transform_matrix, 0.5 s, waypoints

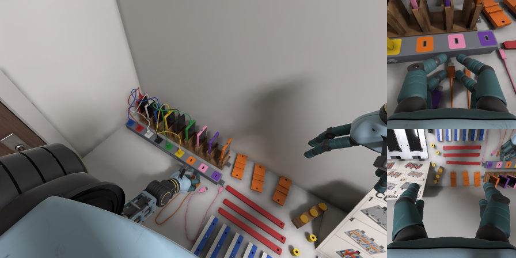R 453 -110 427, 0 0 -100, 0 100 0, 112, tips 19 -66 131, 19 66 131, -19 66 131, -19 -66 131. L 393 243 28, 76 -9 -64, -12 -99 0, 15, tips 19 16 131, 19 -16 131, -19 -16 132, -19 15 132. Base. Camera 114 43 773, 52 36 -78, 57 -82 0
right matrix: -1.000 0.000 -0.001 0.453 0.000 1.000 -0.001 -0.110 0.001 -0.001 -1.000 0.427; gripper: 0.112; thumb: 0.019 -0.066 0.131; index: 0.019 0.066 0.131; middle: -0.019 0.066 0.131; ring: -0.019 -0.066 0.131
left matrix: 0.637 -0.120 0.762 0.393 -0.077 -0.993 -0.093 0.243 0.767 0.000 -0.641 0.028; gripper: 0.015; thumb: 0.019 0.016 0.131; index: 0.019 -0.016 0.131; middle: -0.019 -0.016 0.132; ring: -0.019 0.015 0.132
base: 0.000 0.000 0.000

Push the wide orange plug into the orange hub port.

left matrix: 0.566 -0.133 0.813 0.393 -0.080 -0.991 -0.106 0.243 0.820 -0.005 -0.572 0.027; gripper: 0.021; thumb: 0.019 0.018 0.131; index: 0.019 -0.019 0.131; middle: -0.019 -0.019 0.132; ring: -0.019 0.019 0.132
